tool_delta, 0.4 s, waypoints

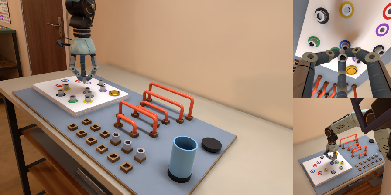R -217 262 741, 1 100 0, 65 -1 76, 16, tips 0 -15 145, 14 7 146, -14 8 145. Base. Camera 362, 4 40 91, 100 -9 0

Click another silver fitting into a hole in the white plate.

R587537507500501500485t500504498i491496496m507498497 B500500500
